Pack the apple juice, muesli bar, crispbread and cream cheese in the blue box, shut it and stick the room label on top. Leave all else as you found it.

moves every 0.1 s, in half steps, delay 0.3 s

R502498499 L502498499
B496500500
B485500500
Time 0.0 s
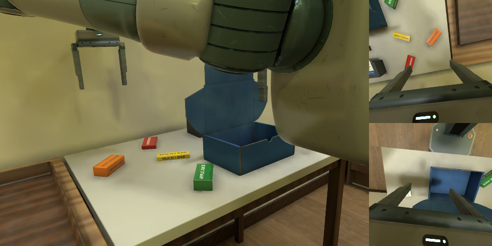C513 R574534466500600500413500450128e642496505 L430516469500600500413500450128e422459384

B471500500
B458500500
B448500500
B442500500
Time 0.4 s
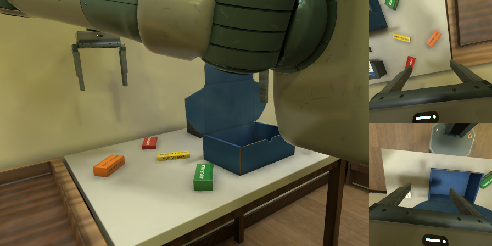C513 R575534463500600499413500450128e644496503 L431517466500600499413500450128e423459382

B440500499
L498502501 B443500499
B450500500
B459500500
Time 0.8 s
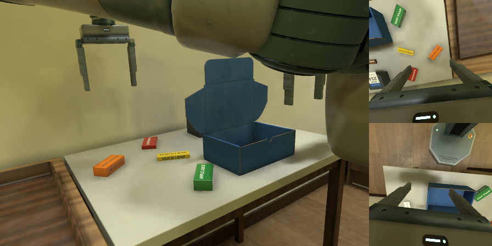C513 R588533442500600500413500450128e654496484 L444515444500600500413500450128e434459363

B471500500
B485500500
hold
hold
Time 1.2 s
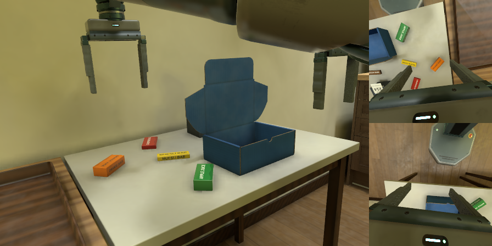C513 R598534424500600500413500451128e666497464 L454515426500600500413500450128e445460344

hold
hold
hold
hold
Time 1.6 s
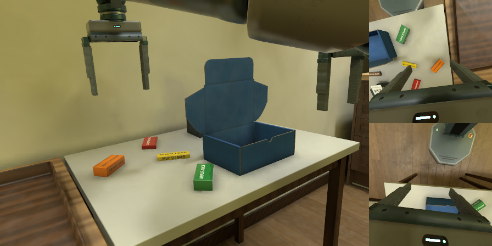C513 R599534423500600499413500451128e667497461 L454517426500600500413500450128e447460341

hold
hold
hold
hold
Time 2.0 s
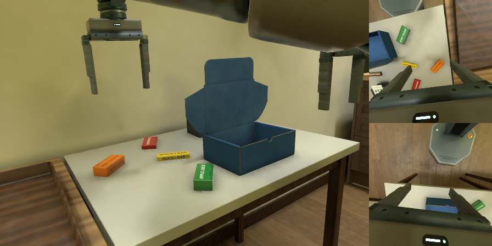C513 R599534422500600500413500450128e667496461 L455516425500600500413500450128e447459341

R501500502500500500460 L505500496500502500460
R498510524504498502460e525494496 L522512493500508500460
R496522554506496505460e549476488 L542530488500516500473
R493536586512494509500e572470483 L569550482500524500500
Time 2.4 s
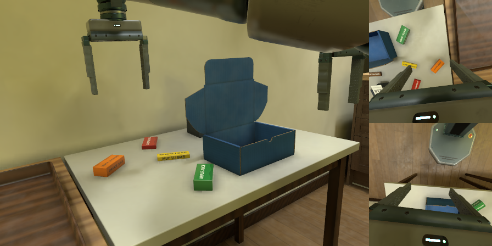C513 R599534422500600500413500450128e668496461 L455516425500600500413500450128e447459341

R491546610517492512500e576480477 L589564478500532500500
R490552626520490513500e573502477 L602574475500536500500
R489552634521490514500 L606576474500538500500
R489554634521490514500 L607578472500538500500
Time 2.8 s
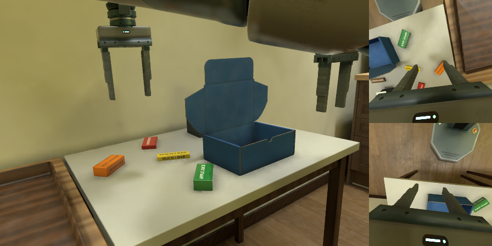C513 R598537430498600502414500449081e674493460 L461520424500600500410500457084e446461340

R487552635521490514500 L607578472499540498500
R489550637521490514500 L607578472500540497500
R487546638521490514500 L605578473500538497500
R488542640521490514500 L603580474500538497500e516538541
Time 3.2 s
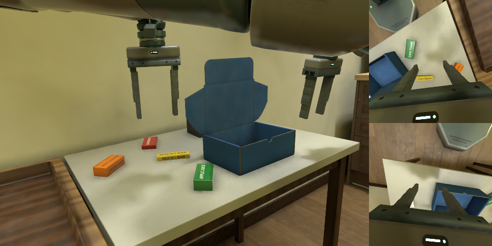C513 R595547454489599513418498443081e685495456 L480535420499600500402499480084e445466342

R487536641524490515500 L597582476500536500500
R485526642524490515500 L580584479500528500500
R485520639524490515500 L559586482499520498500
R486528624521492514500 L534578489500512497500
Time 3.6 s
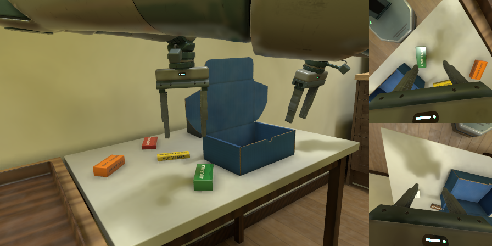C513 R593555477480595522421498438081e690500453 L498549416500600500400500503084e447473347

R488544600517492512500 L515564493
R493554563e496522498 L504542495
R496556531e496522498
R497538510504500502500
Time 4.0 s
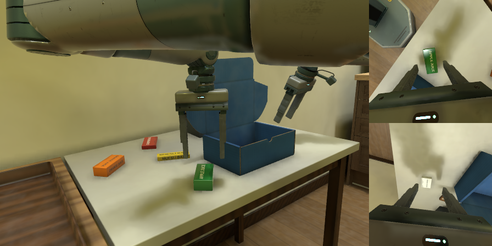C513 R590561500471590532425499434081e691504452 L507563414500600500401500515084e449480353

hold
hold
hold
hold
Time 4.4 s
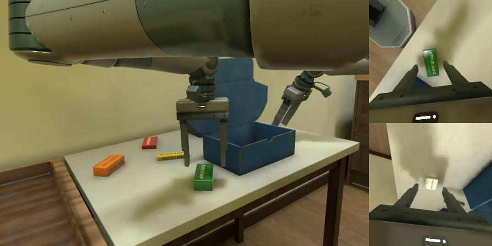C513 R590569506469589534426500433081e691507452 L507567413500600500401500515084e449484353

hold
hold
R499496496 L500496497
R499494496
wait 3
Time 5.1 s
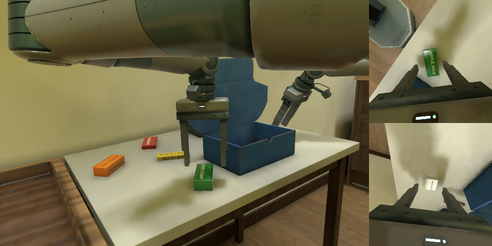C513 R590569506468588535426500433081e690508452 L507567413500600500401500515084e449484353

L498512497
L498526497
L496540498e502520506
L496544498
L496542498
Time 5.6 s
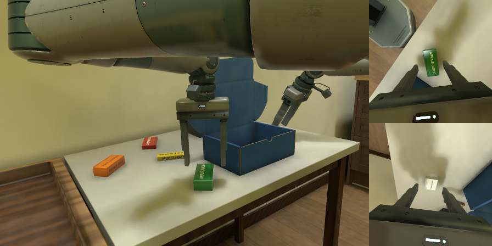C513 R590569506468588535426500433081e691508452 L507567413500600500401500515084e449484353

L496538495
hold
L500510497
hold
